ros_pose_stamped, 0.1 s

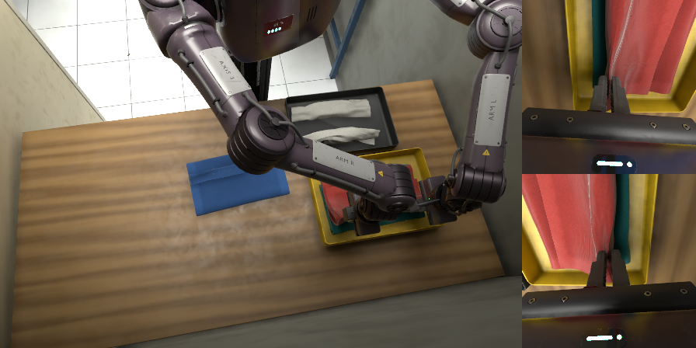R 520 27 85, -10 3 -99, 96 -28 -10, 8. L 575 203 93, -10 4 -99, -96 27 10, 5. Base. Camera 588 -308 1012, -28 17 -94, 43 90 3
right_pose: {position: {x: 0.5205, y: 0.0274, z: 0.0850}, orientation: {x: -0.798, y: -0.601, z: 0.029, w: 0.041}}
right_gripper: {position: 0.0076}
left_pose: {position: {x: 0.5750, y: 0.2032, z: 0.0935}, orientation: {x: 0.602, y: -0.797, z: -0.044, w: 0.028}}
left_gripper: {position: 0.0053}
base: {forward: 0.0000, left: 0.0000, turn_left: 0.000}

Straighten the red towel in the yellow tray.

right_pose: {position: {x: 0.5227, y: 0.0262, z: 0.0759}, orientation: {x: -0.798, y: -0.601, z: 0.017, w: 0.027}}
right_gripper: {position: 0.0078}
left_pose: {position: {x: 0.5781, y: 0.2021, z: 0.0827}, orientation: {x: 0.602, y: -0.798, z: -0.025, w: 0.016}}
left_gripper: {position: 0.0065}
base: {forward: -0.0001, left: -0.0001, turn_left: 0.000}
